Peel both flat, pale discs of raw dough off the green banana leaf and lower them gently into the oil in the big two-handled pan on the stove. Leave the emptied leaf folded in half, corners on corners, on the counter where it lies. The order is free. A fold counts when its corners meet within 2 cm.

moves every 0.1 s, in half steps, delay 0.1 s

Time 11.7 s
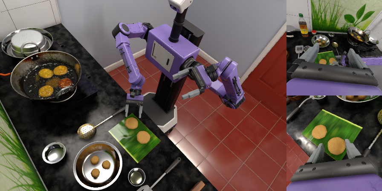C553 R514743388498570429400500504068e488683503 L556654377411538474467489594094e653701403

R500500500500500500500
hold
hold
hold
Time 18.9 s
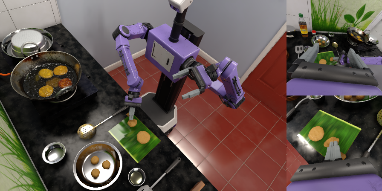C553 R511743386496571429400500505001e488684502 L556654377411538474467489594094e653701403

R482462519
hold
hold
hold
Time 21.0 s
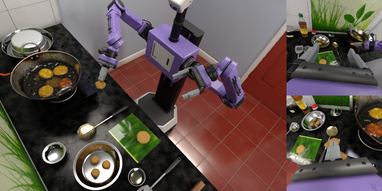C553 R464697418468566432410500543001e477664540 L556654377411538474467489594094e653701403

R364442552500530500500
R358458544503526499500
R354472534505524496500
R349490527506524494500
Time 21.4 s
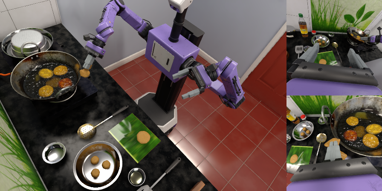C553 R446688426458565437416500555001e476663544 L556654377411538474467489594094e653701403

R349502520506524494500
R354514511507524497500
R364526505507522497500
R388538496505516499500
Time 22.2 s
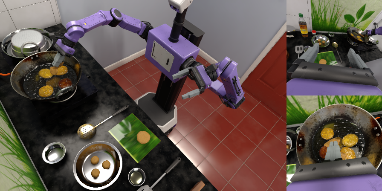C553 R403693430450571451430500571001e474675526 L556654377411538474467489594094e653701403

R466572471
R472568472
R477558477
R486540485
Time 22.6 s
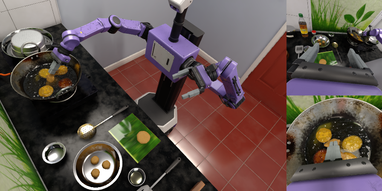C553 R397705426450571451430500572001e473683520 L556654377411538474467489594094e653701403

hold
hold
hold
hold
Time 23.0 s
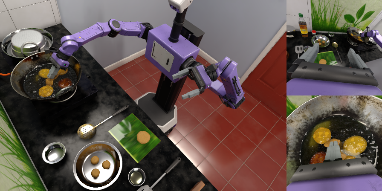C553 R396710424449571451430500572001e473686517 L556654377411538474467489594094e653701403

hold
R500500500500500500519
R500498500
hold
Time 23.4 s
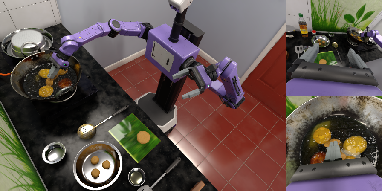C553 R396710424449571451430500572006e473686517 L556654377411538474467489594094e653701403

hold
R500500500500500500515
hold
hold
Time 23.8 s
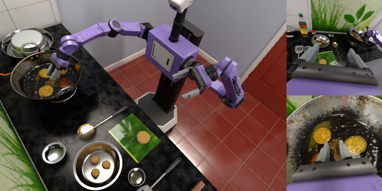C553 R396710424449571451430500572035e474686516 L556654377411538474467489594094e653701403

hold
R502492504
R508478510
R517454519500500500503
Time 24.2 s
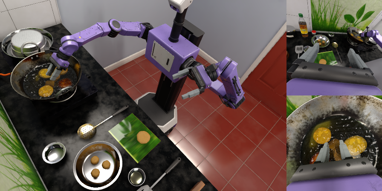C553 R396710424449571451430500572035e474686517 L556654377411538474467489594094e653701403

R528430528
R541412533
R553406536
R572416531498498499505
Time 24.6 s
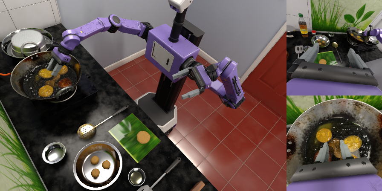C553 R398702427449571451430500572038e473680522 L556654377411538474467489594094e653701403

R596432522497490501500
R617452511495484504500
R634472501495480504500e510450578
R644490492495478504505
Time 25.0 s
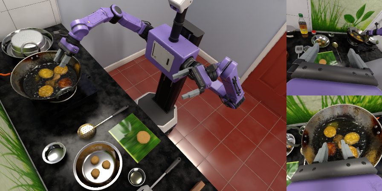C553 R410689431450570449429500570043e474670534 L556654377411538474467489594094e653701403

R649502484495478504500
R647514476493478503503
R645522467493476503500 L500500500
R641532458493474503500
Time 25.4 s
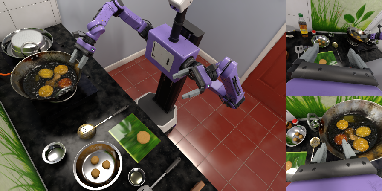C553 R435687429454566440420500561051e476664543 L556654377411538474467489594094e653701403

R636542448495472501500
R630550438495470501504
R622560431496470500500
R617564425496470500500
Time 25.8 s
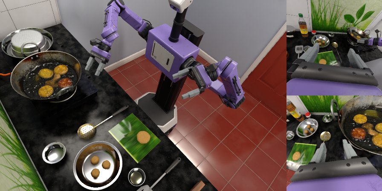C553 R457693422462563432413500549055e477663542 L556654377411538474467489594094e653701403

R611570422496470500500
R607570422496470500503
R607572422495470501500
R607572422495470501500
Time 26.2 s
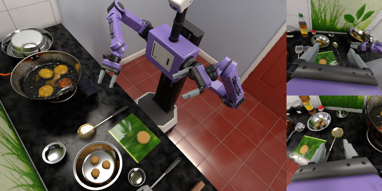C553 R474704409474562426406501534058e477666533 L556654377411538474467489594094e653701403

R607570422493472500500e520530423
R605570421494472499504
R607572422496472500500
R605572421495470501500
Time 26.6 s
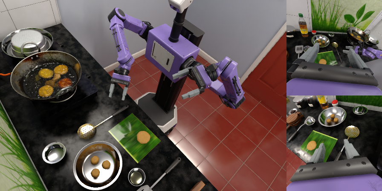C553 R489713398484560421402501521062e480671521 L556654377411538474467489594094e653701403

R607572422495470501500
R607570422493470500504
R607570422493472500500
R604568422493472500500
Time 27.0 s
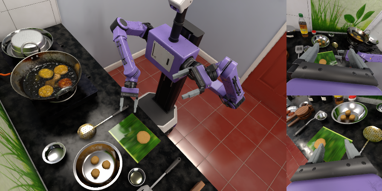C553 R506725386496558419400501505066e485679508 L556654377411538474467489594094e653701403

R600568425495474501500
R587560435496476500500
R570548449496480500500
R548530466497486501503
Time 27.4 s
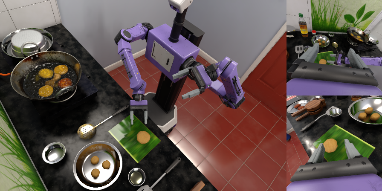C553 R524737372510556418401500488066e493691496 L556654377411538474467489594094e653701403

R526516480
hold
hold
hold
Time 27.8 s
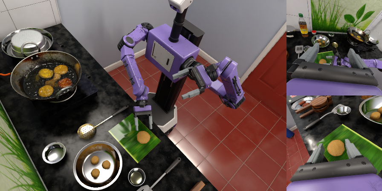C553 R530741368515555418402500482069e497696492 L556654377411538474467489594094e653701403

hold
hold
hold
R501512494
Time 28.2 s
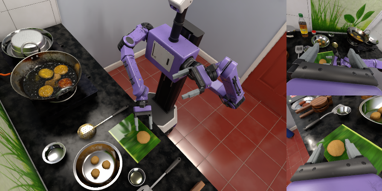C553 R530741367515555418402500482069e497697492 L556654377411538474467489594094e653701403

R501524487
R503540479
R504548477
R505548480
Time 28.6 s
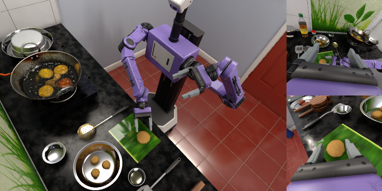C553 R531744366515555418402500482069e499699490 L556654377411538474467489594094e653701403

R504542486
R501534491
R501528494
R500518496
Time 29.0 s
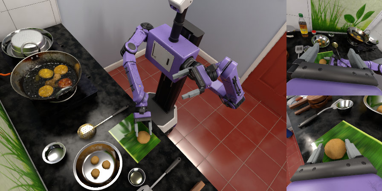C553 R531751363515555418402500482069e502705488 L556654377411538474467489594094e653701403

hold
R500504500498500499497
R500502500500500500509
hold
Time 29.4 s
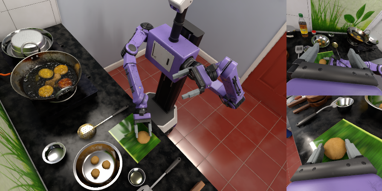C553 R531753362515555418402500482066e503707487 L556654377411538474467489594094e653701403

R500500500500500500497
R500500500
hold
R500500500500500500497
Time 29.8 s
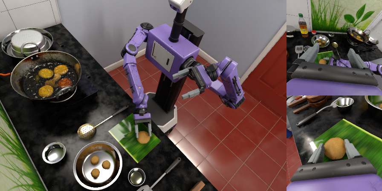C553 R531754362515554417402500482065e502707487 L556654377411538474467489594094e653701403

hold
R500502500500500500497
hold
R500502500500500500497
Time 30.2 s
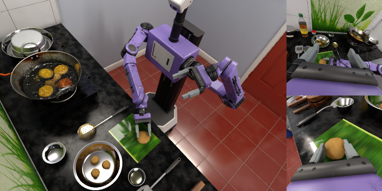C553 R531754362515554417402500482059e502707487 L556654377411538474467489594094e653701403

hold
R500500500500500500497
hold
R500500500500500500497
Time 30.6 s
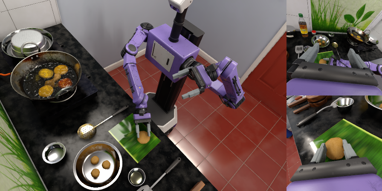C553 R531754362515554417402500482054e502707487 L556654377411538474467489594094e653701403

hold
R497500501500500500497
hold
R498500499500500500497
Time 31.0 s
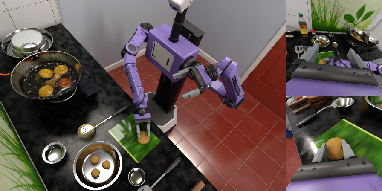C553 R531754362515554417402500482048e502707488 L556654377411538474467489594094e653701403

R500502500
R500502500500500500497
hold
R500500500502500501497
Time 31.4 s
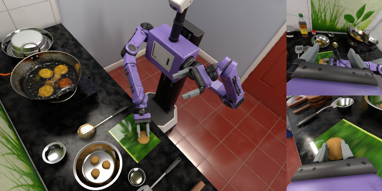C553 R531754362515554417402500482043e502707488 L556654377411538474467489594094e653701403

hold
R500500500500500500497
hold
R500502500500500500497
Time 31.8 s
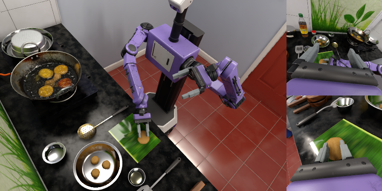C553 R531754362515555418402500482038e503707487 L556654377411538474467489594094e653701403

hold
R500502500500500500497
hold
R500502500500500500497
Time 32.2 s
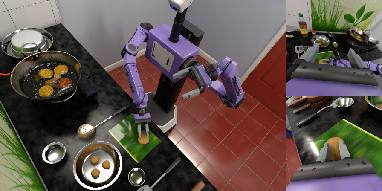C553 R531754362515554417402500482033e502707487 L556654377411538474467489594094e653701403

hold
R498502499500502500497
hold
R500502500500500500497
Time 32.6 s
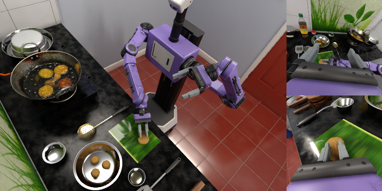C553 R531754362515554417402500482028e502707487 L556654377411538474467489594094e653701403

hold
R499502502502500501497
hold
R500502500502500501497
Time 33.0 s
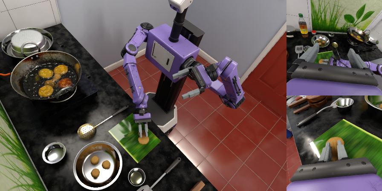C553 R531754362515554417402500482023e502707488 L556654377411538474467489594094e653701403

R500502500
R500502500500500500497
hold
R500502500500500500497
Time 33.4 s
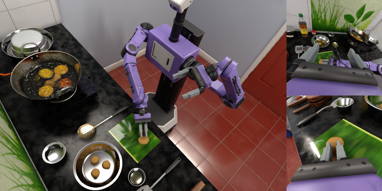C553 R531754362515554417402500482019e503707487 L557654377411538474467489594094e653701403

hold
R498502499500500500497
hold
R498502499500500500497
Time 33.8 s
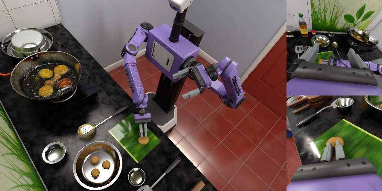C553 R531753363515554417402500482014e502707488 L556654377411538474467489594094e653701403

hold
hold
R500500500
R500490500502500501497
R499474502
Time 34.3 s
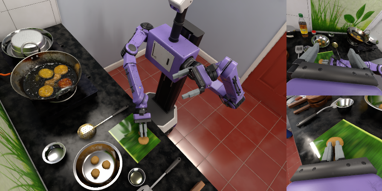C553 R531753362515554417402500482012e502707488 L556654377411538474467489594094e653701403

R495460504
R489446510500500500497
R479434520
R471426529
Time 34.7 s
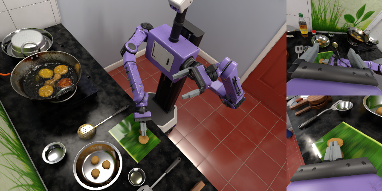C553 R531749363515555418402500482004e501704488 L556654377411538474467489594094e653701403

R467428532e458448531
R473440530e466454526
R482460519e479468520
hold
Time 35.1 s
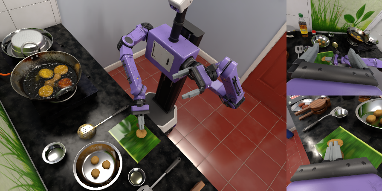C553 R527739367514554417402500483003e495696493 L556654377411538474467489594094e653701403

hold
hold
R499500502500500500497
hold
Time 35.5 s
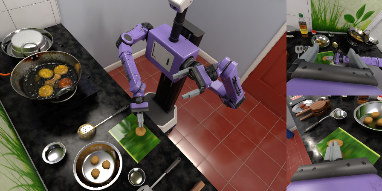C553 R525735369515555418402500482003e494694494 L556654377411538474467489594094e653701403

hold
hold
hold
R488492509500502500500
R473480521501504498500
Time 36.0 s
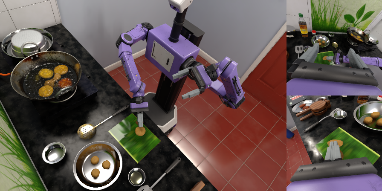C553 R525735369515555418402500482000e494694494 L556654377411538474467489594094e653701403

R449464539503506499500
R430450556503508499500
R413440569504510500500
R406434577504512500500
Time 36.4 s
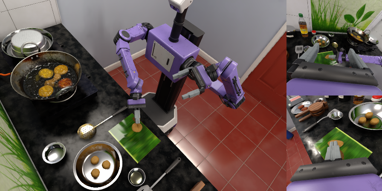C553 R519731373512555418401500485000e489690499 L556654377411538474467489594094e653701403

R401432581504512500500
R398430581504512500500
R398430581507512500500
R398428581507512500500
